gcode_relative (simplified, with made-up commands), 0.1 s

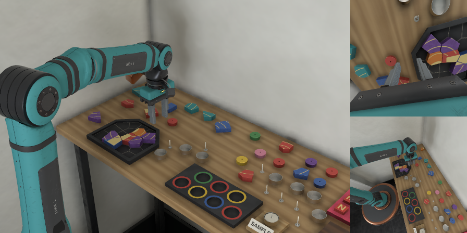R 611 128 55, 0 1 -100, -100 6 0, 43. Camera -423 -929 992, 61 58 -54, 67 -74 -3

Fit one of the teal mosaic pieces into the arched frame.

G91 G1 X25.4 Y-12.9 Z0.2 A0.1 B0.0 C2.6 S43.2
